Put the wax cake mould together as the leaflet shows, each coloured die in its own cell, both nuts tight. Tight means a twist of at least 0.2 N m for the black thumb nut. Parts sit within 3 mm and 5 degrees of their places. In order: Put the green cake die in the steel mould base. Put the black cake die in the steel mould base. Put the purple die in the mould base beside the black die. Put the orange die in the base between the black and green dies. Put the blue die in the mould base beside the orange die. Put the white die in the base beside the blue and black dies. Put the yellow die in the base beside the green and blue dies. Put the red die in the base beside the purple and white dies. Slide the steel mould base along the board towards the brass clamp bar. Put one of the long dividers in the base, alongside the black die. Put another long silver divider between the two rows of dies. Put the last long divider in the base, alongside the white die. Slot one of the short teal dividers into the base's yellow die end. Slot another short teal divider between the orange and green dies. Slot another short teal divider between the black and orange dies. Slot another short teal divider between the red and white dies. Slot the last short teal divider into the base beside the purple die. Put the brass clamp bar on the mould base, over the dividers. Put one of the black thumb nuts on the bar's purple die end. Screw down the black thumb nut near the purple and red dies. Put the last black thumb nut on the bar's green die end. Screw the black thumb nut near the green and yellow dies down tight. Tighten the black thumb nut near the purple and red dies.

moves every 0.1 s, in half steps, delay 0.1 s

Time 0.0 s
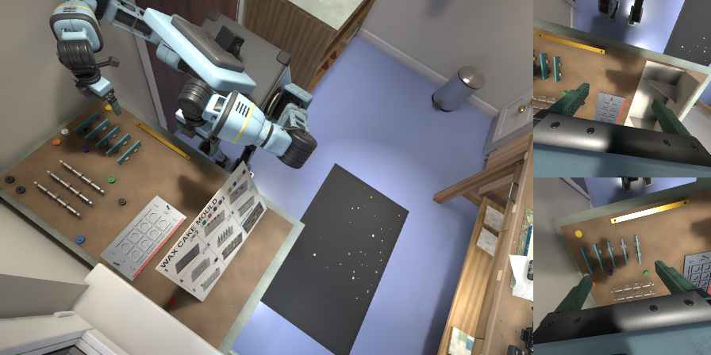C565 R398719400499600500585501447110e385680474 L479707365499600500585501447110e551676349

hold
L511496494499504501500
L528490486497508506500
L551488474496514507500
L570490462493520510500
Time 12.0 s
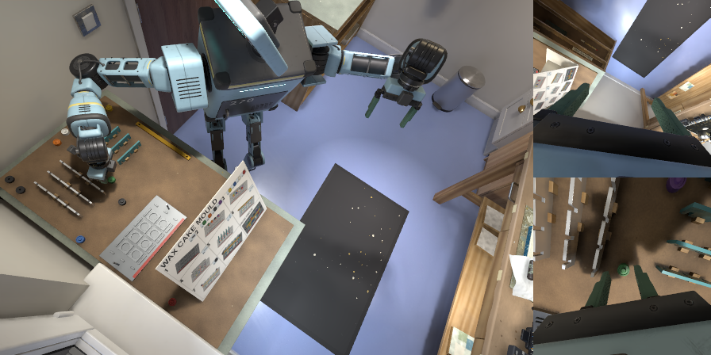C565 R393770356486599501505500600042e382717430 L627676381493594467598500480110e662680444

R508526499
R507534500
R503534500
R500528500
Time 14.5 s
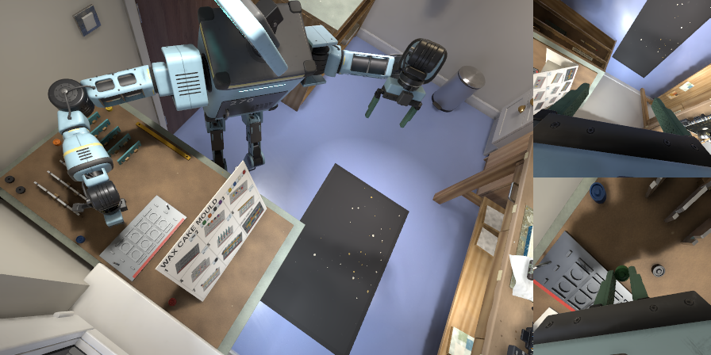C565 R411769312489599494453500588024e385698386 L627676381493594467598500480110e662680444

R537500406499468502500e557462413
R530502428497474500500
R519500450497482500500
R510500475498490499500
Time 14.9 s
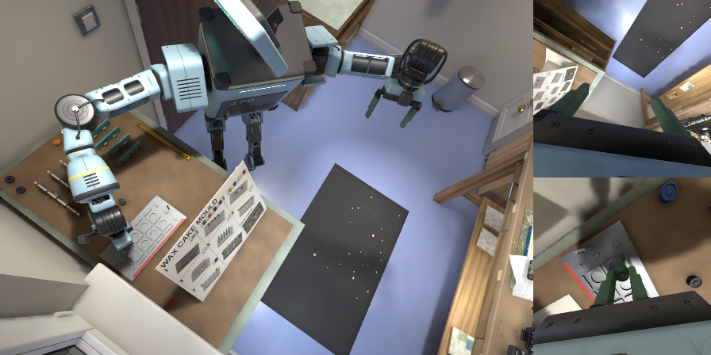C565 R418770294489599491435500576024e397689367 L627677381493594467598500480110e662680444

R503500492
R500500500500500500500
R499500502
hold
hold
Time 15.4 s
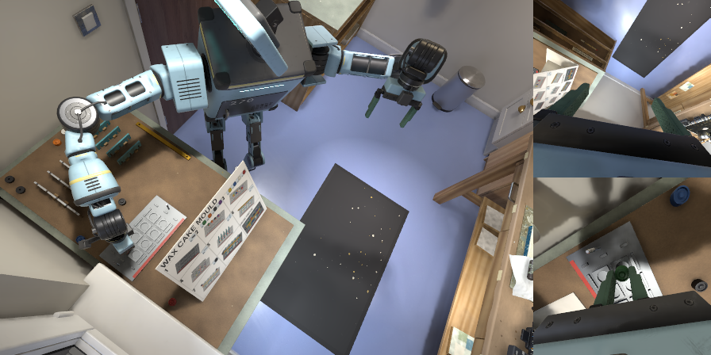C565 R419770292490599491433500574024e399688365 L627676381493594467598500480110e662680444

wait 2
R500502500
R500506497
R500510497
R500512500
R502512501
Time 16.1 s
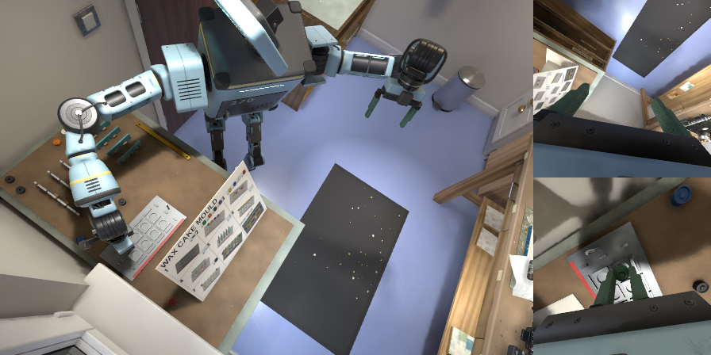C565 R419771292490599491433500574024e400688364 L627676381493594467598500480110e662680444

R500510500
R500510500
R500512500
R500512500
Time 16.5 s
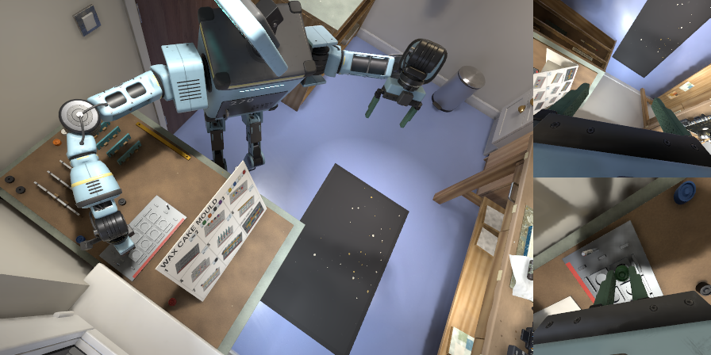C565 R419773292490599491433500574024e400689363 L627676381493594467598500480110e662680444

R500512500
R500512500
R500512500
hold
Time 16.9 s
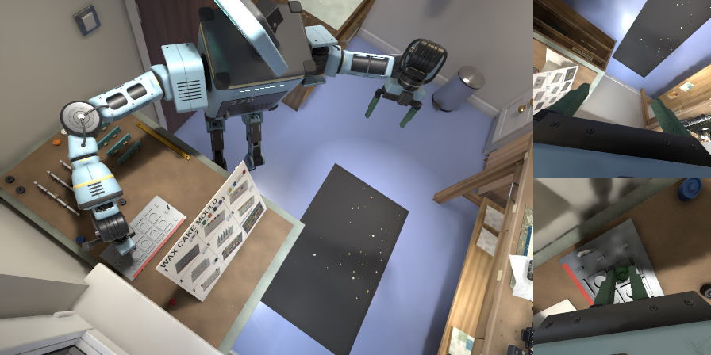C565 R419776292490599491433500574024e401689363 L627676381493594467598500480110e662680444

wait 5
R500500500500500500510
R500500500500500500509
hold
hold
hold
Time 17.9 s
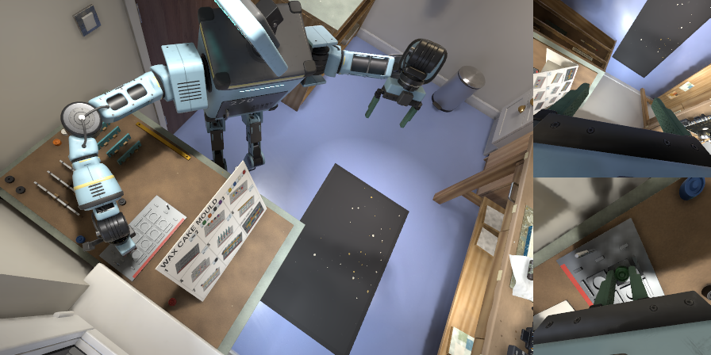C565 R419777292490599491433500574024e401689362 L627676381493594467598500480110e662680444

hold
R498490503
R497470508
R493460527501500498509
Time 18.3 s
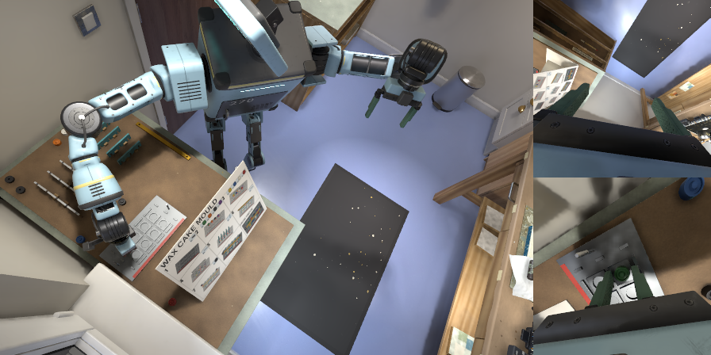C565 R419776292490599491433500574033e401689363 L627676381493594467598500480110e662680444

R485466556503500495500
R476478581506500495500
R474488592507500493500
R474496592507500493500
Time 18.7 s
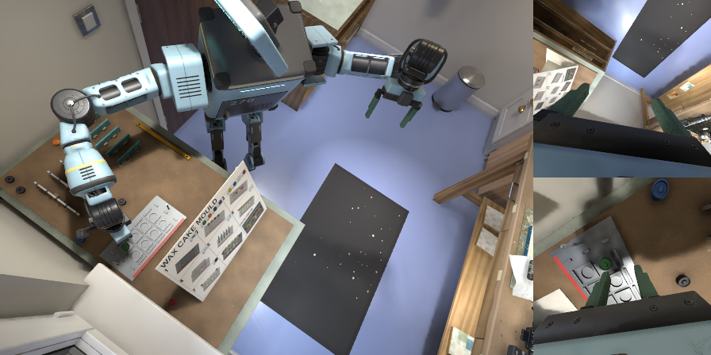C565 R416769303492599493433500574042e391691375 L627676381493594467598500480110e662680444

R475502593506500495500
R476504589506500495500e469556591
R477508584506502495500e480546584
R481514568506502495500
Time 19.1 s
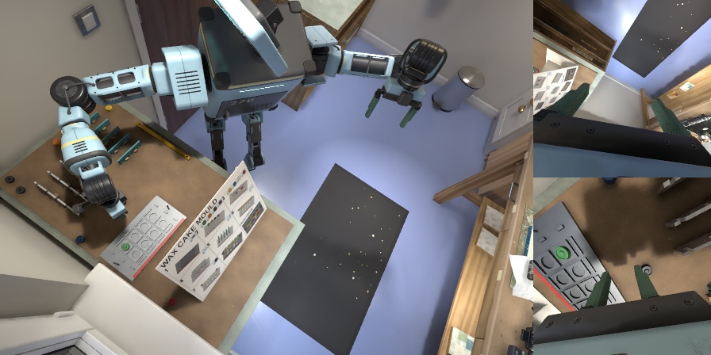C565 R410768323497600497433500574042e383704395 L627676381493594467598500480110e662680444

R487518545
R494514523
hold
R499502502
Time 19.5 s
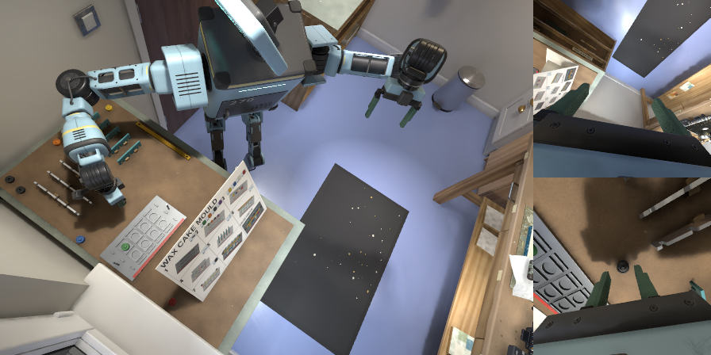C565 R408771334500600499433500575042e381710406 L627676381493594467598500480110e662680444

hold
R500500500501500498500
hold
hold
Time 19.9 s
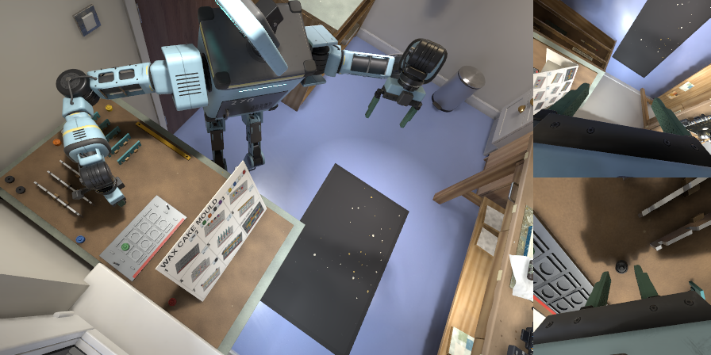C565 R407772334500600500433500575042e381710406 L627676381493594467598500480110e662680444

hold
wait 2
R502520501
R506538502
R504538501
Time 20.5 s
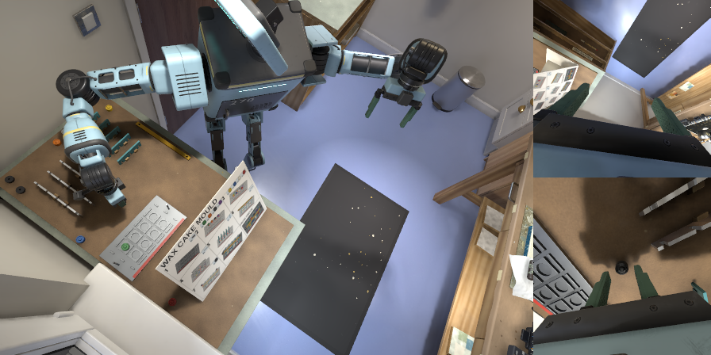C565 R408774334500600500433500575042e381710406 L627676381493594467598500480110e662680444

R502530501499498502500
R500516500
R500506500500500500500
R500500500
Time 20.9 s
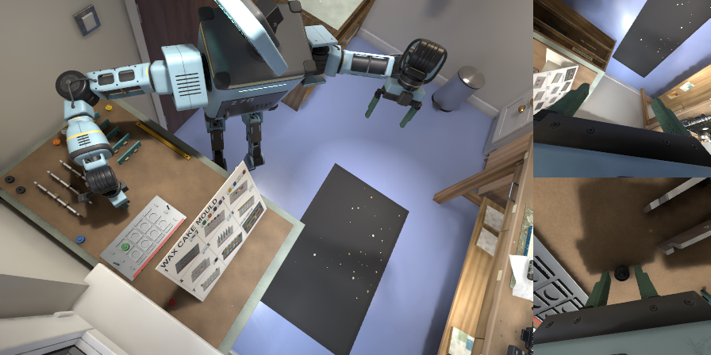C565 R408780334499600500433500574042e381709404 L627676381493594467598500480110e662680444

R500500500500500500472
hold
hold
hold
hold
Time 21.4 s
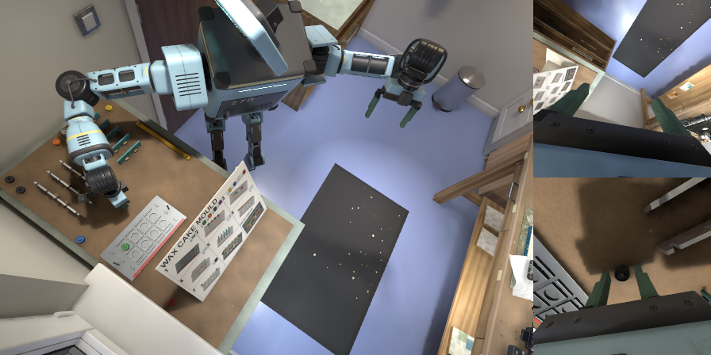C565 R408780334500600500433500574040e381709404 L627676381493594467598500480110e662680444

hold
hold
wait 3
R501478498
R507460493
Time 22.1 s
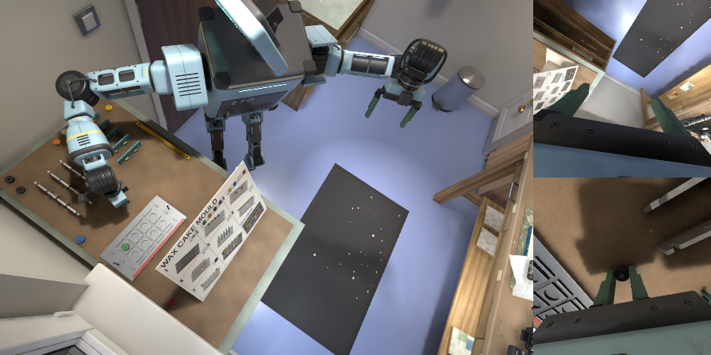C565 R408780334500600500433500574024e381709404 L627676381493594467598500480110e662680444

R529464474
R550478450
R564490438
R567498434501502498500
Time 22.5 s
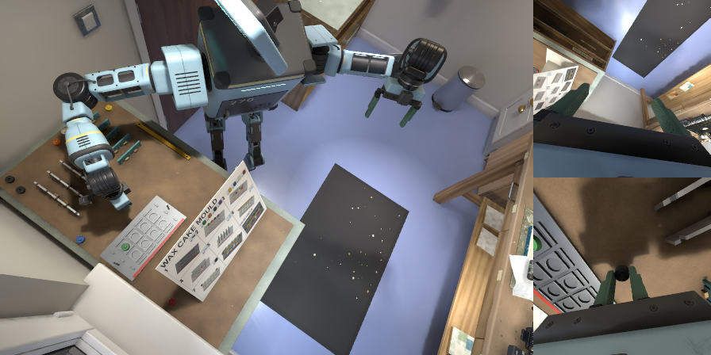C565 R414773328500600500433500574024e382705397 L627676381493594467598500480110e662680444

R564498438
R558498446e544454421
R545500458e535470441
R530502472
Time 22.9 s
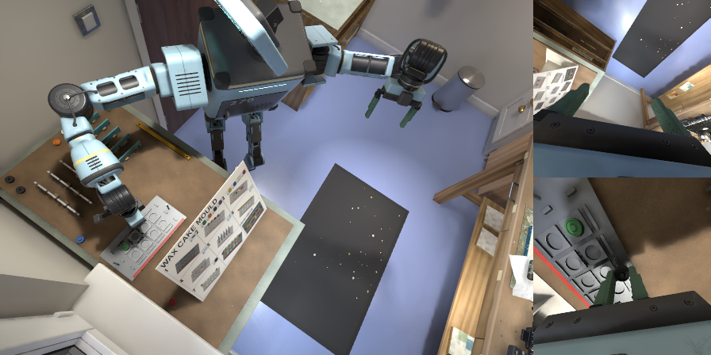C565 R428772315500600500433500575024e390692377 L627676381493594467598500480110e662680444

R514498483
hold
hold
hold
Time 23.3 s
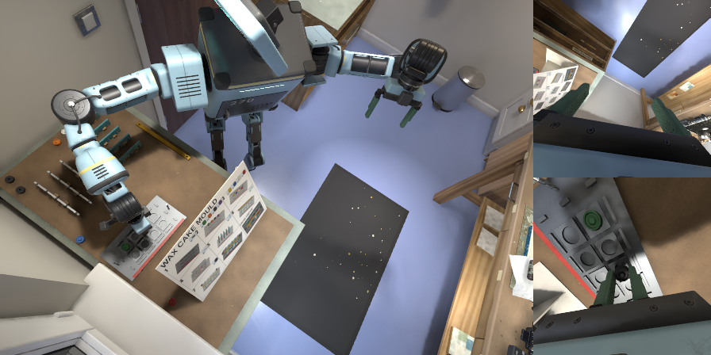C565 R432773311500600500433500575024e394689371 L627676381493594467598500480110e662680444

hold
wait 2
R502502501
R503506500
R503510500
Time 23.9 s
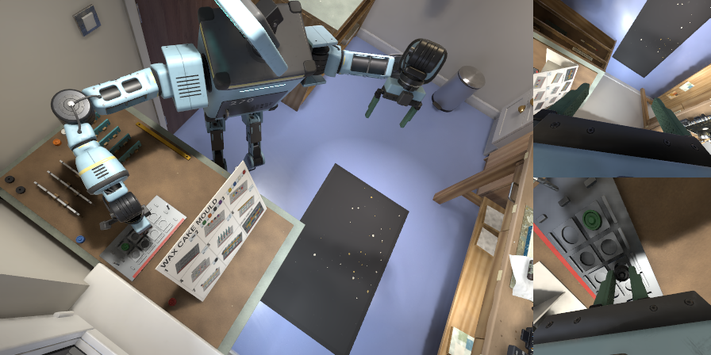C565 R432773311500600500433500574024e394690372 L627676381493594467598500480110e662680444

R500512500
R500512500
R500512500
R500510500
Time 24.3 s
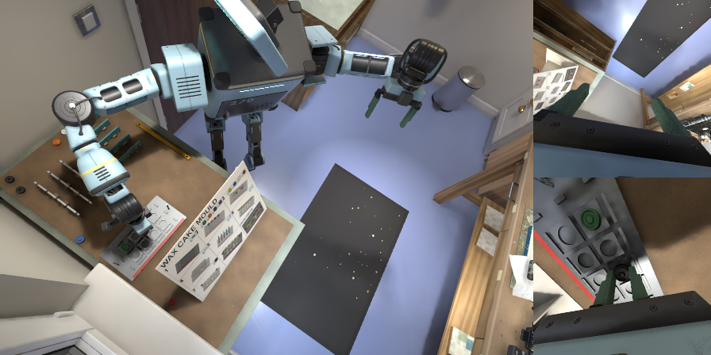C565 R432775311500600500433500574024e394690371 L627676381493594467598500480110e662680444

R500510500
hold
hold
hold
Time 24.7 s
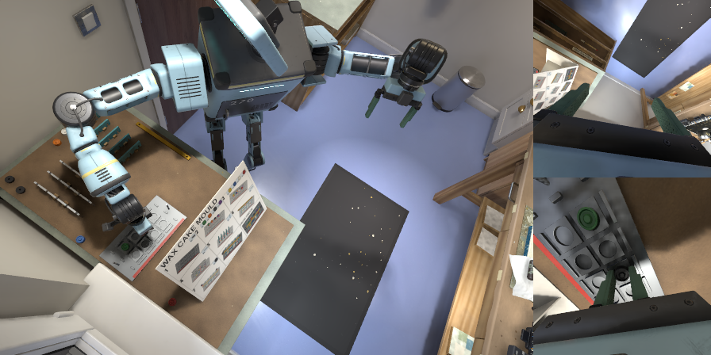C565 R432777311500600500433500574024e395690370 L627676381493594467598500480110e662680444

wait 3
R500500500500500500510
R500500500500500500509
hold
hold
R499486502
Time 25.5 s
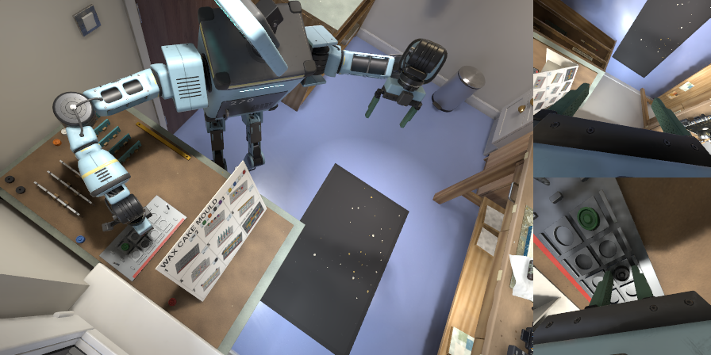C565 R432777311500600500433500574033e395690370 L627676381493594467598500480110e662680444

R494462505
R477456525500500500509
R449474554
R429492575
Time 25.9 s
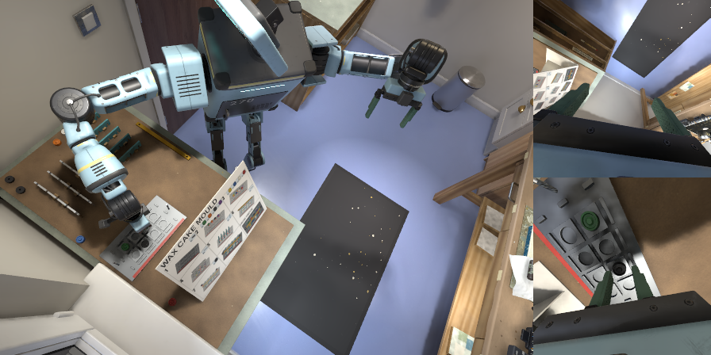C565 R430771313500600500433500574034e391691375 L627676381493594467598500480110e662680444

R425500581e455584618
R426502583e471580617
R423502583e484568612
R423502583e494556609
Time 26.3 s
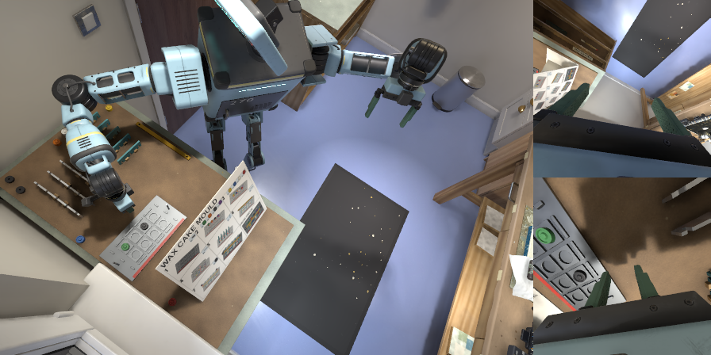C565 R415770330501600500433501575042e382708400 L627676381493594466598500480110e662680444

R425500581e500542606
R425502581
R425502581
R425500581
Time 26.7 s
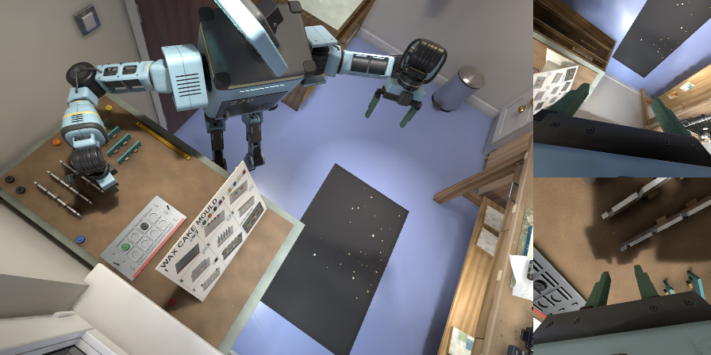C565 R398770348500600500434500575042e382718423 L627676381493594467598500480110e662680444

R425500581
R426502580499500502500
R426502580
R426504580
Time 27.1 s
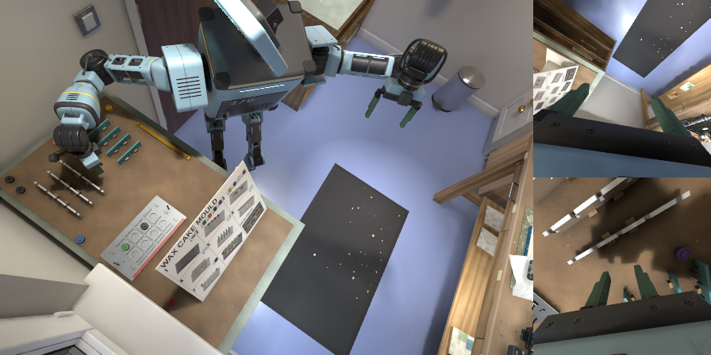C565 R382770366500600500434500575042e386721443 L627676381493594467598500480110e662680444

R428504576
R440506563
R457508546
R474508526
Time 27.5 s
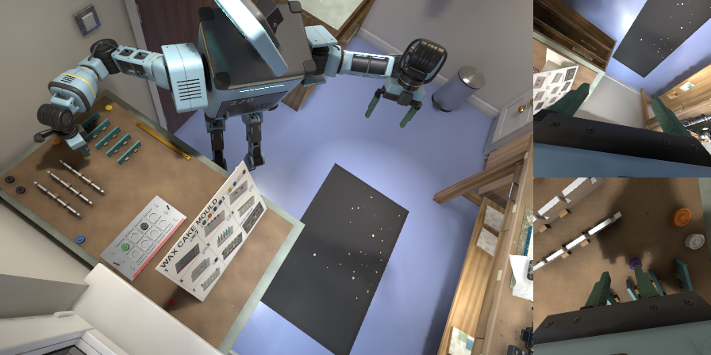C565 R367771383500600500434500575042e391721455 L627676381493594467598500480110e662680444

R489504512
hold
hold
hold
hold
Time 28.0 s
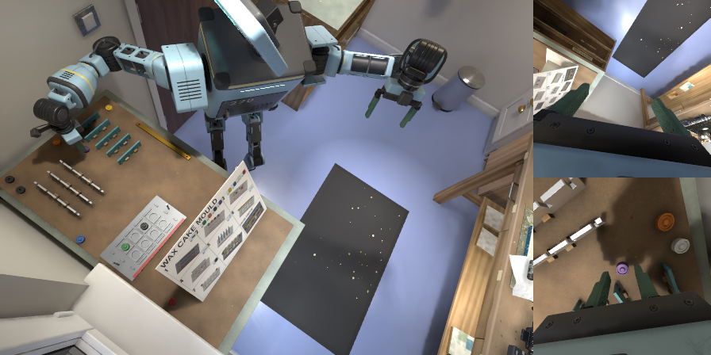C565 R363772386500600500434500575042e392721457 L627676381493594467598500480110e662680444

hold
R505510503500498500500
R508520506
R507528505
R503530502
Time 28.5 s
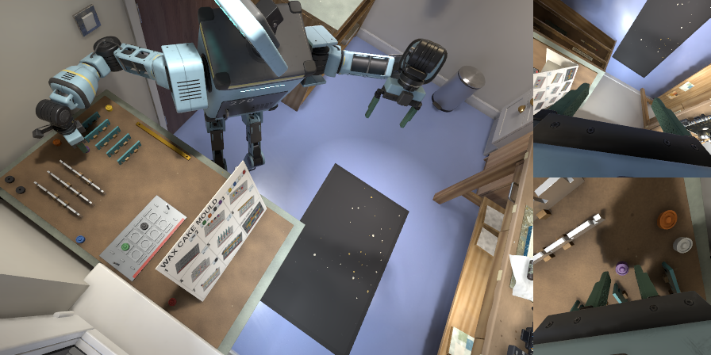C565 R364774387500600500433500574042e393721458 L627676381493594467598500480110e662680444

R502526501
R501518498
R500508500
hold
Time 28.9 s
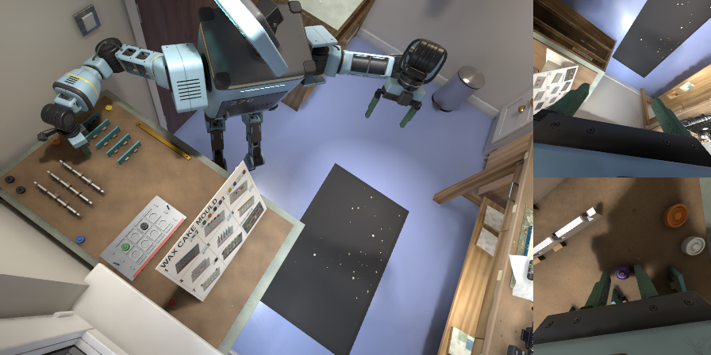C565 R365779387500600500433500574042e394723458 L627676381493594467598500480110e662680444

R500500500500500500472
R500500500
hold
hold
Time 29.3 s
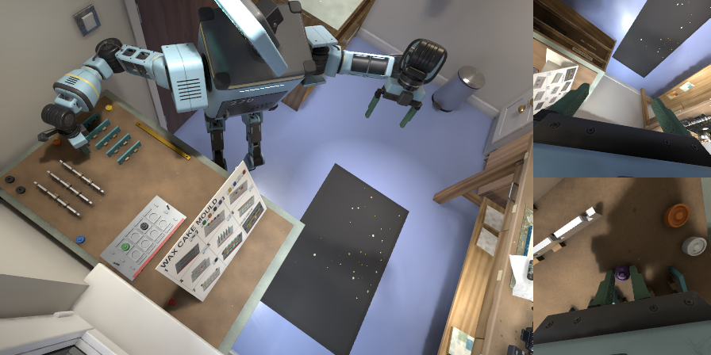C565 R365779387500600500433500574025e394723458 L627676381493594467598500480110e662680444

hold
hold
R510482493
R524464480500502500500
R546466459500504500500
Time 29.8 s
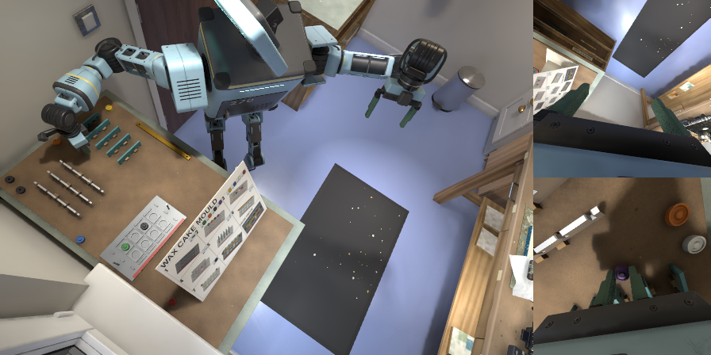C565 R366777386500600500433500574024e393723458 L627676381493594467598500480110e662680444

R566480442500506500500
R576490431500508500500
R578496428501508498500
R580500429501508498500
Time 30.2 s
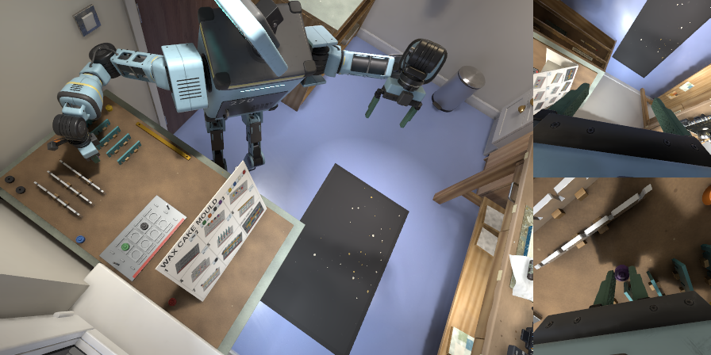C565 R380773373499600500437500578024e390723451 L627676381493594467598500480110e662680444

R580500429498508499500
R579498431498508499500
R579498431501508498500
R580500429501508498500
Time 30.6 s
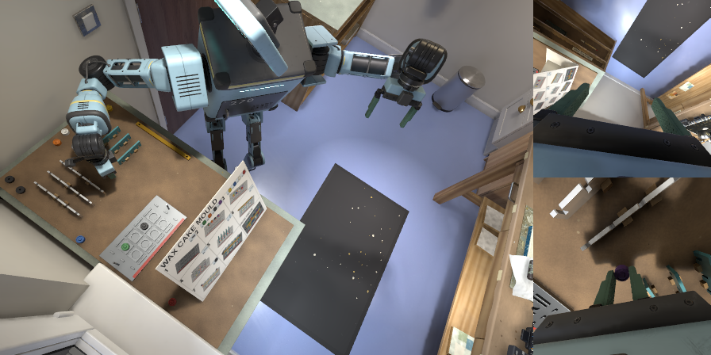C565 R398773358500600500442500581024e385724435 L627676381493594467598500480110e662680444

R580500429500508500500
R580498429500508500500
R577498430498508499500
R578498428498508499500
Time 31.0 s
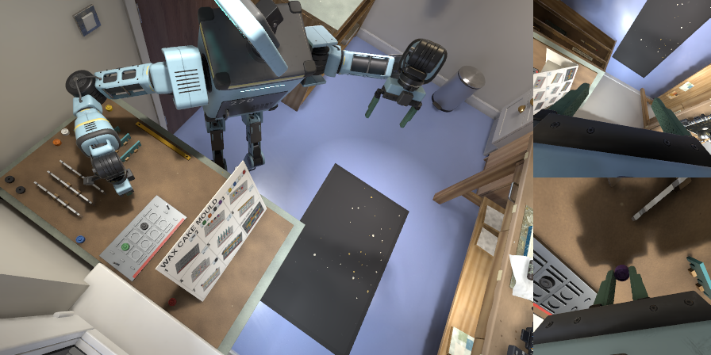C565 R415773342499600500447499585024e382719414 L627676381493594467598500480110e662680444

R580500429498508499500
R576498431500508500500
R570498437501508498500
R555500451500506497500
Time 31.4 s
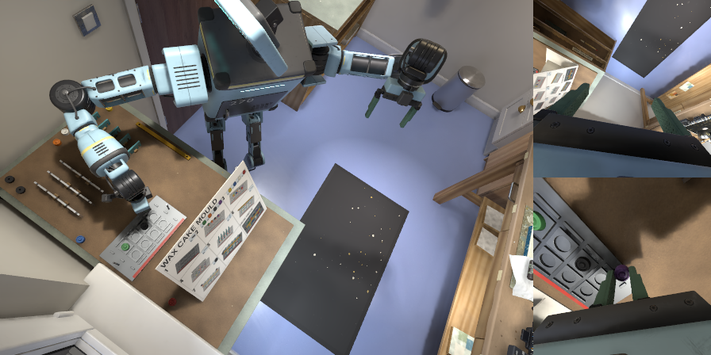C565 R432773327499600500452499587024e385701388 L627676381493594467598500480110e662680444

R538500468498504499500
R519500484
R506500495
hold
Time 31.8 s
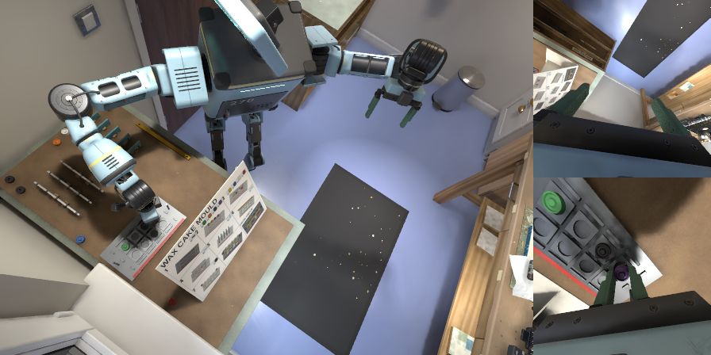C565 R439773321499600500454500589024e392687374 L627676381493594467598500480110e662680444

hold
hold
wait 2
R501502498
R501506496
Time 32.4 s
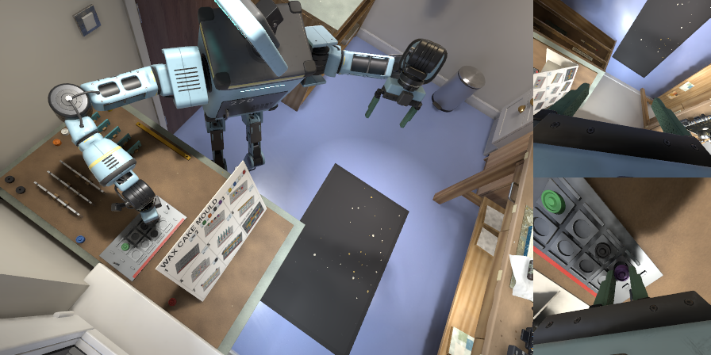C565 R439773321500600500454500589024e392687374 L627676381493594467598500480110e662680444

R501510496
R501512498
R500512500
R500510500
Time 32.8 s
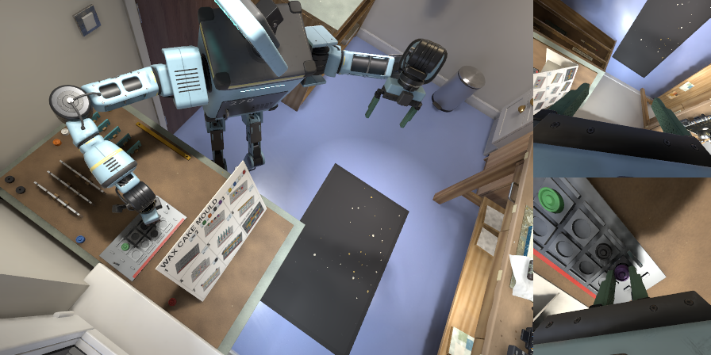C565 R439775320500600500454500589024e393686372 L627676381493594467598500480110e662680444

R500510500
R500510500
hold
hold
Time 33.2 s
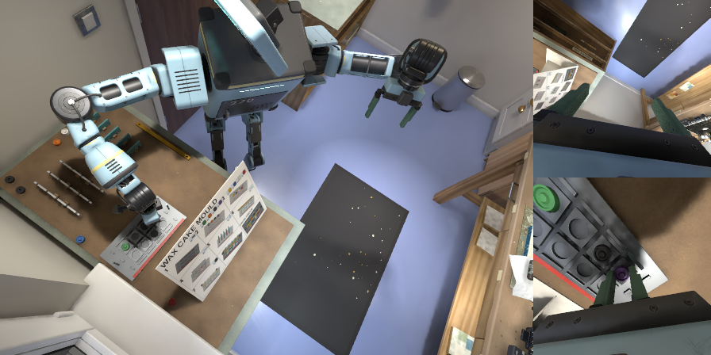C565 R439777320500600500454500589024e394686372 L627676381493594467598500480110e662680444

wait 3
R500500500500500500510
R500500500500500500509
hold
hold
